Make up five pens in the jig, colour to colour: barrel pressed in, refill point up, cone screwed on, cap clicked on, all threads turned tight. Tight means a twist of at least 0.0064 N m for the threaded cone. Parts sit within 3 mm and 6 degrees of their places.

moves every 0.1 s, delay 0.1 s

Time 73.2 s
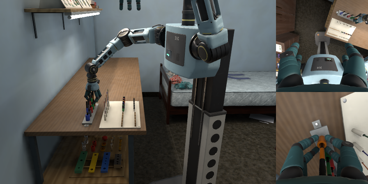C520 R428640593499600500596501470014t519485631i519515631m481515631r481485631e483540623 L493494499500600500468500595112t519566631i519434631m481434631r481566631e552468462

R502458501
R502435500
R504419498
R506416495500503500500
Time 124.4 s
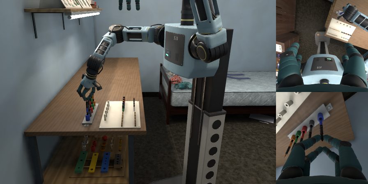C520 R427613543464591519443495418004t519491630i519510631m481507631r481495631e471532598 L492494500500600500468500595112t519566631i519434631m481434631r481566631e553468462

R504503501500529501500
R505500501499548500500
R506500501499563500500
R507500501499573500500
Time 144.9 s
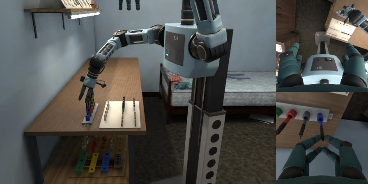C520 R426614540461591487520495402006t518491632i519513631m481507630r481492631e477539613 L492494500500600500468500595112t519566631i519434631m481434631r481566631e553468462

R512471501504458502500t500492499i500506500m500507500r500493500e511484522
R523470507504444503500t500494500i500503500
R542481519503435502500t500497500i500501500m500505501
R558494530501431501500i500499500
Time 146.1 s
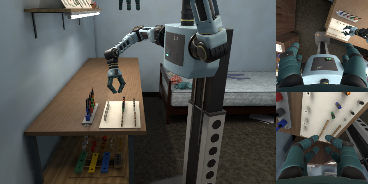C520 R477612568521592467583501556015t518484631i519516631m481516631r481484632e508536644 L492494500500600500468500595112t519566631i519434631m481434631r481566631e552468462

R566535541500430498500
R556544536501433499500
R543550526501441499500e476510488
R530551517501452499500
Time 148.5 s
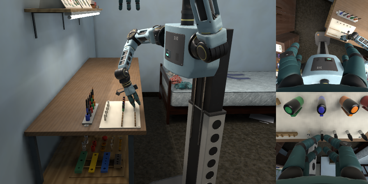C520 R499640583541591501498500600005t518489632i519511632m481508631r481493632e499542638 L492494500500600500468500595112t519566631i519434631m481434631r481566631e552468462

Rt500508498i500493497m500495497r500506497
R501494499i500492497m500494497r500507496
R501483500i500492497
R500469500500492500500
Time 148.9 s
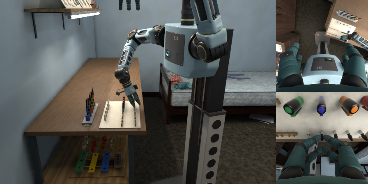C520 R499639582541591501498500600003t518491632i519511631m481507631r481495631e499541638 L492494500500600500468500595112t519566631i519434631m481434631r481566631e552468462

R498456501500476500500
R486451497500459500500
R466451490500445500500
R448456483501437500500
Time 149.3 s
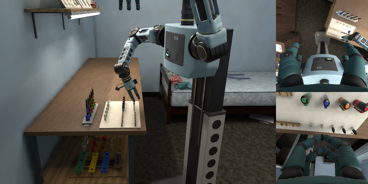C520 R497627583539592510474501596003t518491632i519511631m481507631r481495631e499539638 L492494500500600500468500595112t519566631i519434631m481434631r481566631e552468462

R434460478501433500500e449491455
R428463474501432500500
R426464473501433500500
R426464472501433500500
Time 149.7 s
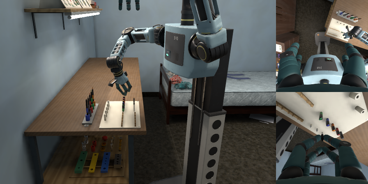C520 R477615577523592532418501557003t518491632i519511631m481507631r481495631e484536625 L492494500500600500468500595112t519566631i519434631m481434631r481566631e552468462

R426465471501434500500
R424467469501433501500
R422471467500433501500
R422479466500433501500e487486475
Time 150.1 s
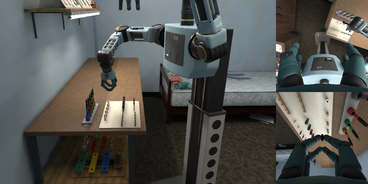C520 R454605568497592540400501492003t518491632i519511631m481507631r481495631e477532615 L492494500500600500468500595112t519566631i519434631m481434631r481566631e552468462

R423490465500435501500e489491477
R435503470500445502500e491496480
R455516478500461502500
R475520488500478502500
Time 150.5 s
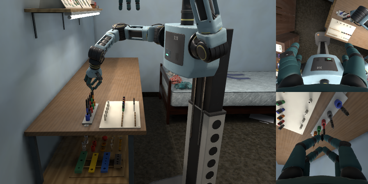C520 R431603558474592531425501434003t518491632i519511631m481507631r481495631e474530608 L492494500500600500468500595112t519566631i519434631m481434631r481566631e553468462

R490516494
hold
hold
hold
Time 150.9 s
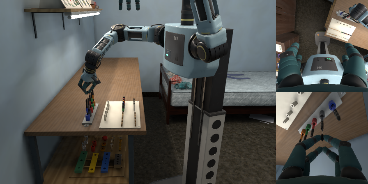C520 R426607556469591527435500424003t518491632i519511631m481507631r481495631e473531607 L492494500500600500468500595112t519566631i519434631m481434631r481566631e553468462

R501500500500499500500
hold
hold
hold
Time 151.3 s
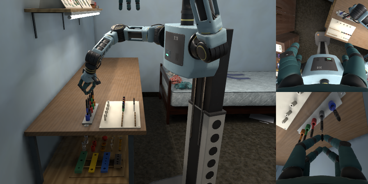C520 R426607556469591527436500424003t518491632i519511631m481507631r481495631e474531607 L492494500500600500468500595112t519566631i519434631m481434631r481566631e553468462

hold
R502500499499500500500
R503501499
R503503499
R502504499
R502507500
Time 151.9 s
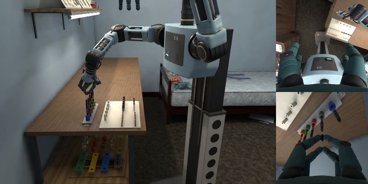C520 R426608556469592526436500424003t518491632i519511631m481507631r481495631e474532607 L492494500500600500468500595112t519566631i519434631m481434631r481566631e553468462

R501509500
R501511500
R501511500
R501510500
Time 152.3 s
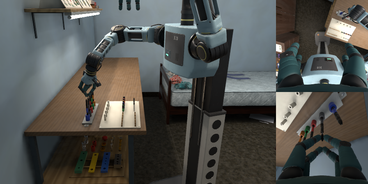C520 R426611556469592526435500424003t518491632i519511631m481507631r481495631e473533606 L492494500500600500468500595112t519566631i519434631m481434631r481566631e553468462

R502509500499503500500
R503506501499514500500
R504503501499529500500
R505500502500548500500
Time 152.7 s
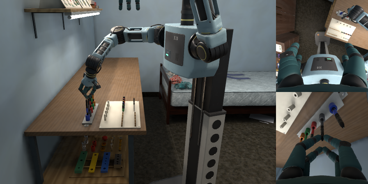C520 R427614557472592528427499431003t518491632i519511631m481507631r481495631e473534605 L492494500500600500468500595112t519566631i519434631m481434631r481566631e553468462

R507500501500563500500
R508500500500573501500
R509500499500577501500
R510500498500578501500
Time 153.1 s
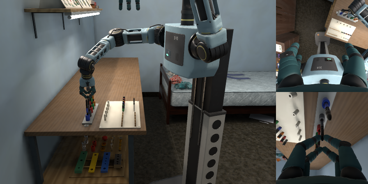C520 R429614557497592539400499494003t518491632i519511631m481507631r481495631e471538596 L492494500500600500468500595112t519566631i519434631m481434631r481566631e553468462

R510500497500579500500
R509500495500579500500
R507500494500579500500
R506500493500579500500
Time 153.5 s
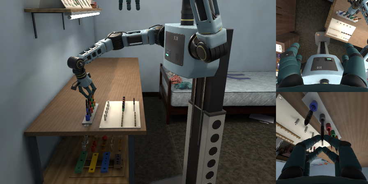C520 R432614556526592528428499570003t518491632i519511631m481507631r481495631e470542592 L492494500500600500468500595112t519566631i519434631m481434631r481566631e553468462

R504500493500579500500
R502500492500580500500e505504522
R500500492500580500500
R499500493500580500500
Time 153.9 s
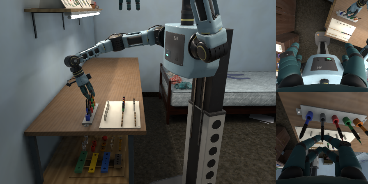C520 R433614553538592499504499600003t518492632i519511631m481507631r481495631e472544597 L492494500500600500468500595112t519566631i519434631m481434631r481566631e553468462

R498500493500580500500
R496499494499580500500
R495499495499580501500
R494499497499580501500
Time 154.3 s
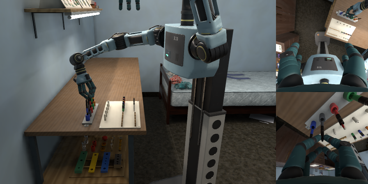C520 R431614550525593472577499564003t518492632i519511631m481507631r481495631e476544611 L492494500500600500468500595112t519566631i519434631m481434631r481566631e552468462

R494500498499579501500
R494500499498579501500
R494499500498579501500e516489525
R495499502498579501500
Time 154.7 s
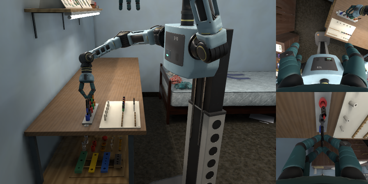C520 R428614550495593464599500486003t518492632i519511631m481507631r481495631e483542622 L492494500500600500468500595112t519566631i519434631m481434631r481566631e552468462

R496499502498579502500
R497499503498579502500
R498499504498578502500
R499499504499571503500
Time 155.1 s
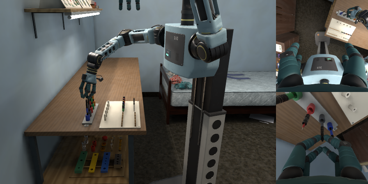C520 R426614552469593479556500417003t518492632i519511631m481507631r481495631e484540624 L492494500500600500468500595112t519566631i519434631m481434631r481566631e552468462

R499499504499559503500
R500499502500540503500
hold
R501499500500510501500
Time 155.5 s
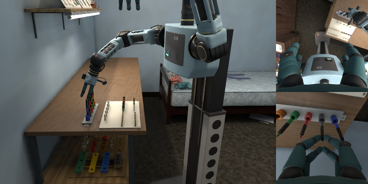C520 R425614553461592497508500400003t518492632i519511631m481507631r481495631e481542620 L492494500500600500468500595112t519566631i519434631m481434631r481566631e552468462

hold
hold
hold
R501500499500497500500t500504498i500493497m500496498r500504498
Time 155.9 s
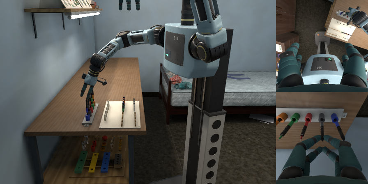C520 R425614554461592498504500400003t518492632i519511631m481507631r481495631e481542620 L492494500500600500468500595112t519566631i519434631m481434631r481566631e552468462

R501500499500492500500t500501499i500498499m500499499r500501499
R502500498500480500500t500499500i500501500m500501500r500499500e504495507
R502499496500466500500t500497500i500503500m500503500r500497500
R503499495500449500500t500495500i500505500m500505500r500495500
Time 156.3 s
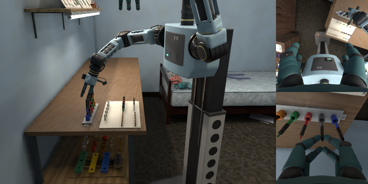C520 R425614553462592492520500402006t518490632i519512632m481509631r481493631e482541621 L492494500500600500468500595112t519566631i519434631m481434631r481566631e552468462

R504499494500435500500t500492499i500508499m500508500r500491500
R506499494500426500500t500494499i500504499r500492500
R507498494500421500500t500497500i500501500
R507497495499420500500r500497500
